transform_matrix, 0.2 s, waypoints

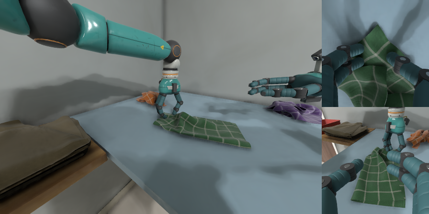R 527 -205 105, 0 99 -17, 100 0 -1, 35, tips 0 -27 145, 12 25 147, -12 25 147. L 607 53 -23, -1 -1 -100, 55 -83 0, 33, tips 0 26 145, 12 -25 146, -12 -25 146. Base. Head 10 22. Camera 192 16 173, 91 16 -37, 17 -98 0
right matrix: 0.005 1.000 -0.002 0.527 0.172 0.001 0.985 -0.205 0.985 -0.005 -0.172 0.105; gripper: 0.035; thumb: 0.000 -0.027 0.145; index: 0.012 0.025 0.147; middle: -0.012 0.025 0.147
left matrix: 0.832 0.554 -0.005 0.607 0.554 -0.832 -0.007 0.053 -0.008 0.003 -1.000 -0.023; gripper: 0.033; thumb: 0.000 0.026 0.145; index: 0.012 -0.025 0.146; middle: -0.012 -0.025 0.146
base: 0.000 0.000 0.000
head: 0.174 0.385

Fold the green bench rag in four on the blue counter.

right matrix: 0.006 1.000 -0.002 0.528 0.172 0.001 0.985 -0.205 0.985 -0.006 -0.172 0.105; index: 0.012 0.026 0.146; middle: -0.012 0.026 0.146
left matrix: 0.833 0.553 -0.007 0.607 0.553 -0.833 -0.010 0.053 -0.011 0.004 -1.000 -0.027; gripper: 0.025; thumb: 0.000 0.020 0.145; index: 0.012 -0.021 0.146; middle: -0.012 -0.021 0.146
